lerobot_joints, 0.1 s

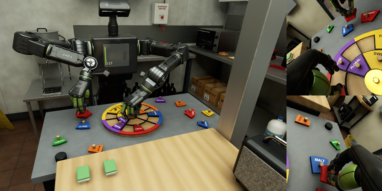R joints 114 49 -122 135 59 -93 125, 407 -244 74, 3 -4 -100, 78 -63 5, 3, tips 16 37 124, 24 56 125, 6 53 125, -11 43 56, -22 42 51. L joints 95 19 -104 75 123 -47 -42, 529 -34 67, 1 -5 -100, -10 99 -5, 28, tips 15 -25 124, 23 -68 126, 6 -68 125, -10 -40 64, -22 -40 58. Torso joints 387. Base. Camera 1225 -246 522, -84 32 -43, 34 94 3
{"right_j1.pos": 114.4, "right_j2.pos": 49.3, "right_j3.pos": -122.0, "right_j4.pos": 135.0, "right_j5.pos": 58.8, "right_j6.pos": -92.6, "right_j7.pos": 125.1, "right_grip.pos": 3, "right_thumb_x.pos": 15.6, "right_thumb_y.pos": 37.0, "right_thumb_z.pos": 124.2, "right_index_x.pos": 23.8, "right_index_y.pos": 56.3, "right_index_z.pos": 125.4, "right_middle_x.pos": 6.1, "right_middle_y.pos": 53.4, "right_middle_z.pos": 125.5, "right_ring_x.pos": -10.5, "right_ring_y.pos": 42.6, "right_ring_z.pos": 55.9, "right_little_x.pos": -22.1, "right_little_y.pos": 41.7, "right_little_z.pos": 51.0, "left_j1.pos": 95.2, "left_j2.pos": 19.3, "left_j3.pos": -103.5, "left_j4.pos": 75.1, "left_j5.pos": 123.3, "left_j6.pos": -46.8, "left_j7.pos": -42.1, "left_grip.pos": 29, "left_thumb_x.pos": 14.6, "left_thumb_y.pos": -25.1, "left_thumb_z.pos": 124.2, "left_index_x.pos": 23.4, "left_index_y.pos": -68.2, "left_index_z.pos": 125.5, "left_middle_x.pos": 6.3, "left_middle_y.pos": -68.3, "left_middle_z.pos": 125.2, "left_ring_x.pos": -10.1, "left_ring_y.pos": -40.5, "left_ring_z.pos": 64.1, "left_little_x.pos": -21.9, "left_little_y.pos": -39.8, "left_little_z.pos": 58.1, "t1.pos": 386.5, "forward.pos": 0.0, "left.pos": 0.0, "turn_left.pos": 0.0}

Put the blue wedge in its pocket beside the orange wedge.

{"right_j1.pos": 113.9, "right_j2.pos": 47.0, "right_j3.pos": -121.6, "right_j4.pos": 132.1, "right_j5.pos": 54.8, "right_j6.pos": -83.6, "right_j7.pos": 113.7, "right_grip.pos": 0, "right_thumb_x.pos": 16.4, "right_thumb_y.pos": 48.7, "right_thumb_z.pos": 120.3, "right_index_x.pos": 22.8, "right_index_y.pos": 49.2, "right_index_z.pos": 123.4, "right_middle_x.pos": 5.9, "right_middle_y.pos": 48.4, "right_middle_z.pos": 122.9, "right_ring_x.pos": -10.8, "right_ring_y.pos": 42.8, "right_ring_z.pos": 55.5, "right_little_x.pos": -21.5, "right_little_y.pos": 40.9, "right_little_z.pos": 51.1, "left_j1.pos": 97.5, "left_j2.pos": 27.1, "left_j3.pos": -106.7, "left_j4.pos": 80.6, "left_j5.pos": 120.3, "left_j6.pos": -42.7, "left_j7.pos": -34.6, "left_grip.pos": 29, "left_thumb_x.pos": 14.6, "left_thumb_y.pos": -24.3, "left_thumb_z.pos": 124.3, "left_index_x.pos": 23.1, "left_index_y.pos": -68.9, "left_index_z.pos": 125.5, "left_middle_x.pos": 6.3, "left_middle_y.pos": -68.2, "left_middle_z.pos": 125.2, "left_ring_x.pos": -10.1, "left_ring_y.pos": -40.4, "left_ring_z.pos": 65.6, "left_little_x.pos": -20.9, "left_little_y.pos": -39.8, "left_little_z.pos": 58.8, "t1.pos": 386.9, "forward.pos": 0.0, "left.pos": 0.0, "turn_left.pos": 0.0}
